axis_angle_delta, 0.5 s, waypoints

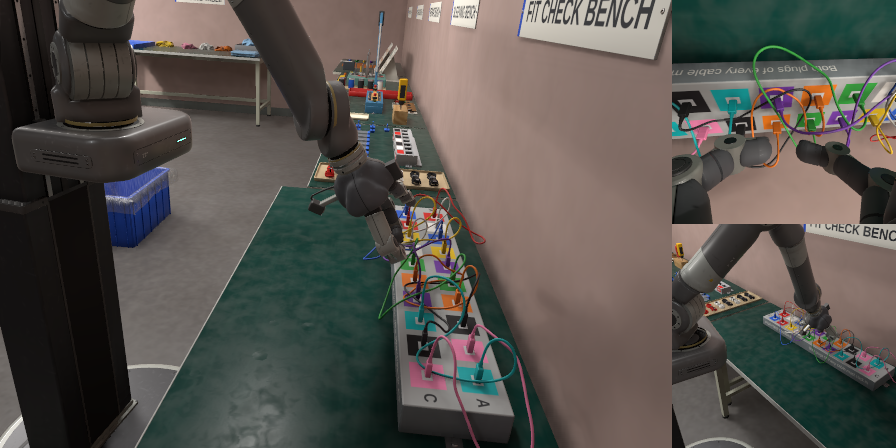R 631 4 905, 51 20 -84, -16 98 14, 22, tips 0 -24 158, 30 125 157, 0 22 160, -30 124 157. Base. Camera 689 -799 1280, -20 90 -39, 97 24 6

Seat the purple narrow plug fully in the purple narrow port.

position: 2.1 0.8 -4.3; rotation: -0.35 -0.90 -0.25 0.3; gripper: 2.2; thumb: 0.0 0.1 0.0; index: 0.0 0.0 0.0; middle: 0.0 -0.1 0.0; ring: 0.0 0.0 0.0
base: 0.0 0.0 0.0
